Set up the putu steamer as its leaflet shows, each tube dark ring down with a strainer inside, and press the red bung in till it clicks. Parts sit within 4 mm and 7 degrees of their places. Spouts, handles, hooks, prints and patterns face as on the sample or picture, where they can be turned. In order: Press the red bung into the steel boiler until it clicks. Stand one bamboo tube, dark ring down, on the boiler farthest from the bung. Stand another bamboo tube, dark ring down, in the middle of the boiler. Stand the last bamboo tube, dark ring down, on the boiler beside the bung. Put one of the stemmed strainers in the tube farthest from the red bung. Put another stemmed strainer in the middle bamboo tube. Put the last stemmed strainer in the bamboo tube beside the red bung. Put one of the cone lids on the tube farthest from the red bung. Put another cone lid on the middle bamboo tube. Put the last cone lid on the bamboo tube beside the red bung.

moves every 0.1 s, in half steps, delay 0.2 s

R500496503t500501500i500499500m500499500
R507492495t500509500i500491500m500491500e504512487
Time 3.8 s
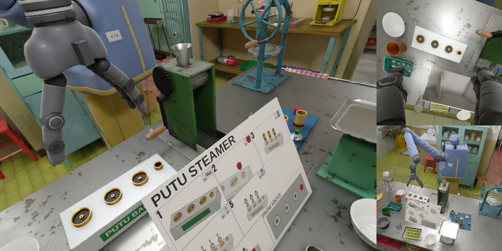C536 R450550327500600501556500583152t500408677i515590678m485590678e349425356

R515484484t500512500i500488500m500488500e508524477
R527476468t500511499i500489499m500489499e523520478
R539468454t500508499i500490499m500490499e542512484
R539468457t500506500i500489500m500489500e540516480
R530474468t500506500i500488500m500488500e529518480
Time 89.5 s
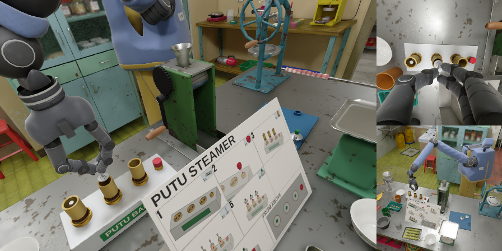C536 R435579328504600508578491562000t500489676i515513679m485505676e398448423

R500498503
R501504501
R501508501
R500508503
R500508503
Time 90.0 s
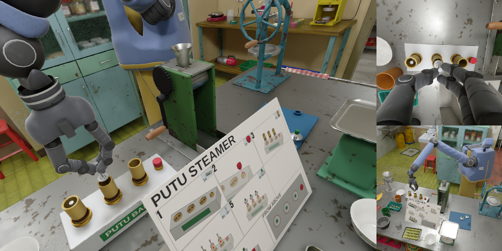C536 R435579328504600508578492562000t500489676i515513679m485505676e398449422

R500508503
R500508503
R500508503
R500508503
R500510503
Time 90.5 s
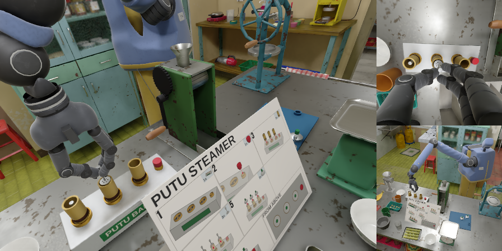C536 R436583328504600508578492562000t500489676i515513679m485505676e397451422

R500510503
R500508503
R500508503
R499508504
R499508501
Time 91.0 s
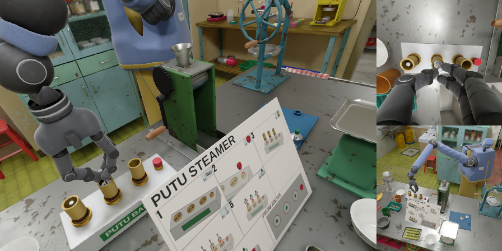C536 R436586328504600508578492562000t500489676i515513679m485505676e397452421

R499508501
R500508503
R500504503
hold
hold
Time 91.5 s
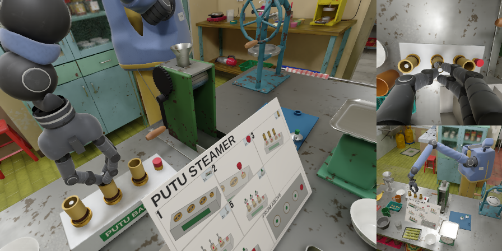C536 R435589328504600508578492562000t500489676i515513679m485505676e397454420

Rt500504499i500492497
Rt500502500i500497499
Rt500499500i500501500m500501500
Rt500498499i500502500m500502500
Rt500497499i500503500m500504500
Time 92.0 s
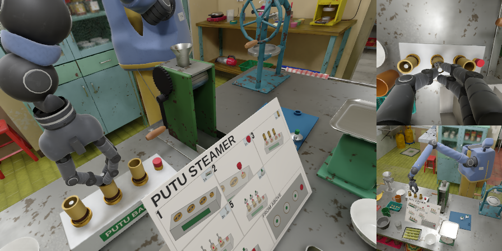C536 R435589328504600508578492562000t500488677i515514679m485505676e397454420

Rt500496499i500504499m500505500
Rt500496500m500507501
Ri500501500m500507502
R500496503t500496501i500502500m500508502
R500484503i500501500
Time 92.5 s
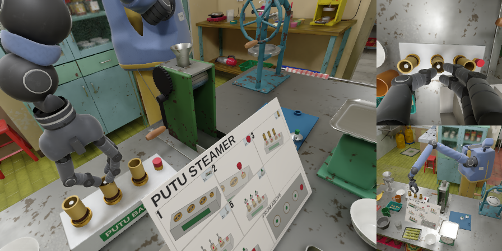C536 R435589328504600508578492562010t500483676i515518678m485513677e397454420

R504468504t500498500
R522450517
R543440534m500501500
R569440552500498500500
R592448565
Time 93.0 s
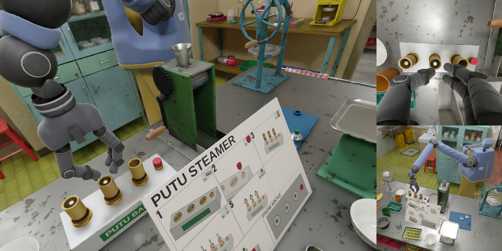C536 R440580331504600508578492562016t500480676i515519678m485518678e397448423

R605458575503494500500
R609466576503492500500
R611472577501492499500
R612476576501490499500
R614476572501490499500
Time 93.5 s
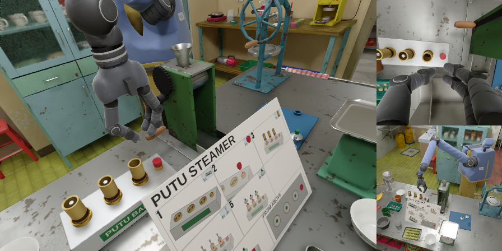C536 R466569350503600507574493567017t500480676i515519678m485519678e398442427

R616478569503488500500
R622478563503488500500e555502472
R623476556501488499500
R627474548501488499500
R625474541501486499500
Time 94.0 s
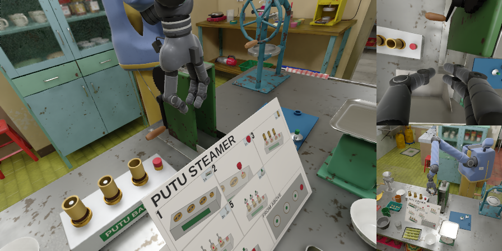C536 R498564367502600508567493574017t500480676i515519678m485519678e410440423

R622478533501486499500
R612480526501488499500e575520463
R606480521500490497500
R600480513500490497500
R598480511501490499500
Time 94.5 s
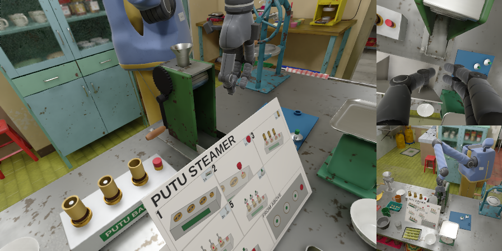C536 R529559376500600508558493581017t500480676i515519678m485519678e431442415

R598488509501492499500
R598496509500492497500
R595506506500492497500
R592524506499492499500
R591542505499492499500e602508501
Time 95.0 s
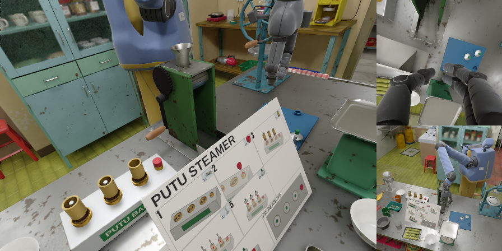C536 R556557378500600509551492586017t500480676i515519678m485519678e457440414

R582566505500492497500e598520497
R571590505500490497500
R555614505498492496500
R537624501498494496500
R520622502
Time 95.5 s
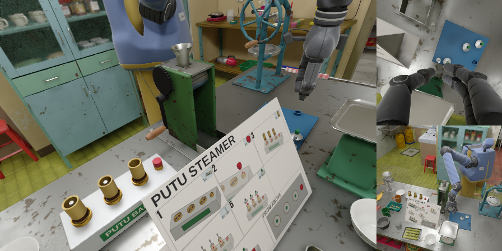C536 R577578379498600509544492589017t500480676i515519678m485519678e482447413

R509610502
R501588501
R499558501
R497530503
R497510503
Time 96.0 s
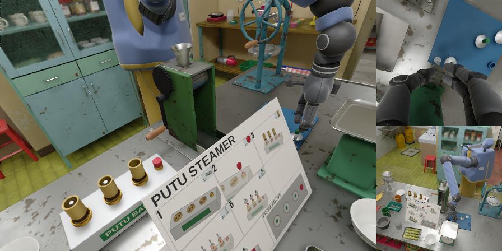C536 R581605379499600509543492590017t500480676i515519678m485519678e490461407

hold
hold
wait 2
R496496502
hold
hold
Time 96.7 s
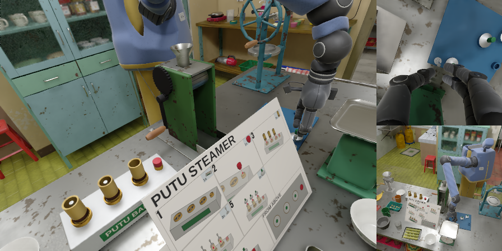C536 R581607379500600509543492590017t500480676i515519678m485519678e490462406

R499498501
R499508501
R497518503
R497526503
R499528504t500504500i500495500m500496500
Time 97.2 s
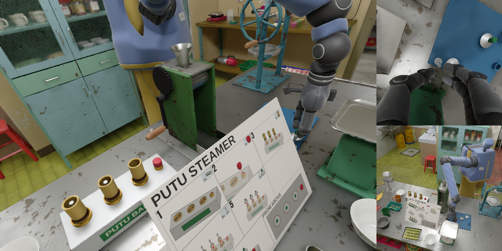C536 R580609379500600509543492590017t500480676i515519678m485519678e490463406

R497524506m500495500
R497518506t500505500i500494500m500495500
Rt500505500i500494500m500495500
R499500501t500504500i500494500m500495500
Rt500499500i500499500m500495500
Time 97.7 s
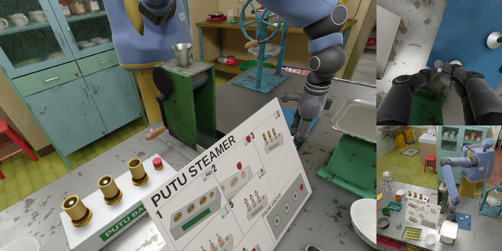C536 R580616380500600509543492590006t500485676i515513679m485513678e492466405

Rt500499500m500495500
Rt500504499i500496498m500499499
Rt500507497i500494497m500498498
Rt500509497i500492497m500497498
hold
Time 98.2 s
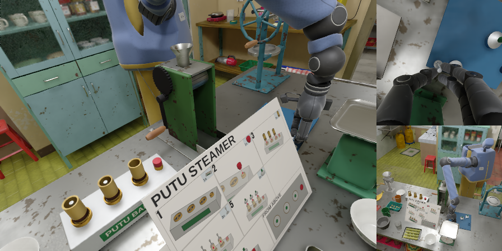C536 R580616379500600509543492590001t500486676i515512678m485508677e492466405

R497494503i500492497
R497482503i500491497
R493464502
R485440502
R476418502
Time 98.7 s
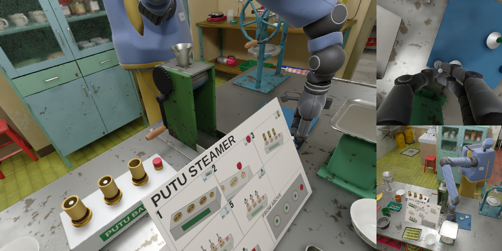C536 R580613379500600509543492590000t500488676i515512679m485506676e490465405

R468396503
R460384502499502501500
R456376500500506503500
R456372500500506503500
R453372501500506503500
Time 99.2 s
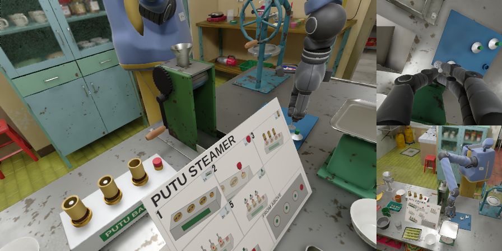C536 R571586379501600508544492589000t500488676i515512679m485505676e474452408

R449374499500506503500
R437380494501508501500e449446532
R424388488501508501500e443450532
R407408477500508503500
R392432466500508503500
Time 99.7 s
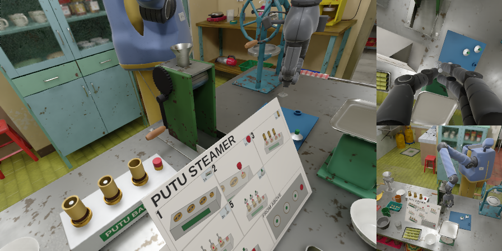C536 R556555377502600508550492586000t500488676i515512679m485505676e456437416

R382468460500508503500
R376498454500508503500
R376520454500508503500
R376528457500510503500
R377534460500510503500e435518503
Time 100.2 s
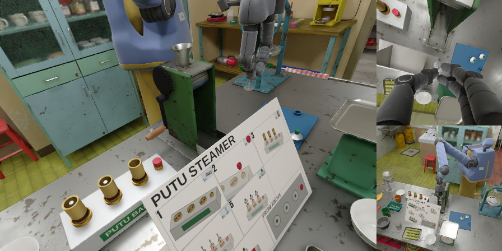C536 R526549365502600509556492582000t500488676i515512679m485505676e433436419

R377538463499508501500
R377542466499508501500
R378546467499508501500
R381546470499506501500
R381546470499506504500
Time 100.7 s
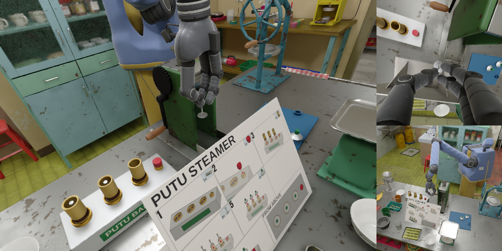C536 R497559355503600509562491578000t500488676i515512679m485505676e416440421

R380546471499506504500
R380546471499504501500
R388542474
R400534479499502501500
R426524486
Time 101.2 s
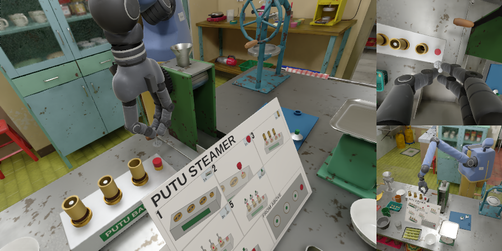C536 R463573345503600509566492575000t500488676i515512679m485505676e400445424

R453512492
R477504495
hold
hold
hold
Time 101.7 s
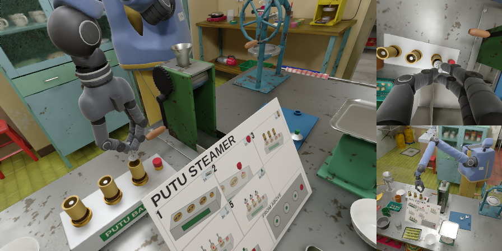C536 R452577342502600508566492575000t500488676i515512679m485505676e396445426

hold
hold
R502496504
hold
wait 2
R499500501
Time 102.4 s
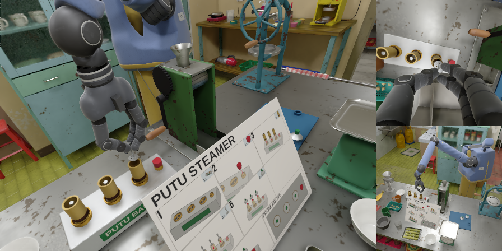C536 R452577343502600508566493575000t500488676i515512679m485505676e397445426

R499504501
R499508501
R499508501
R499508501
R499508501
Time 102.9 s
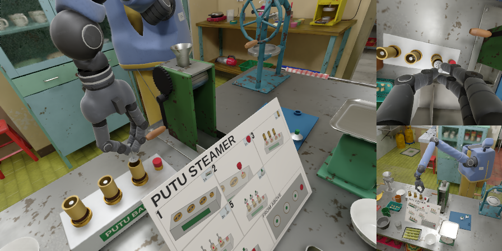C536 R452579342502600508566493575000t500488676i515512679m485505676e397446425

R499508501
R501508501
R501508501
R500508503
R500508503
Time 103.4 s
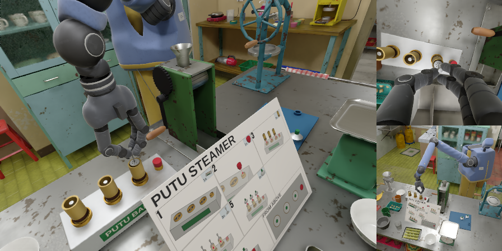C536 R452582342502600508566493575000t500488676i515512679m485505676e397448424

R500510503
R500510503
R499508501
R497508503
R497508503
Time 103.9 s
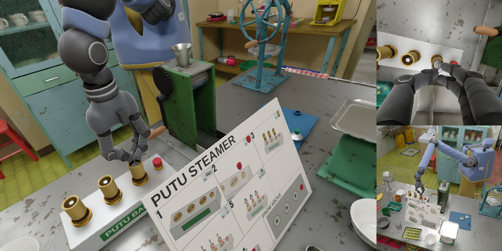C536 R452586342502600508566493575000t500488676i515512679m485505676e397450423

R500508503t500505498i500490496
R500508503
R500508503
hold
hold
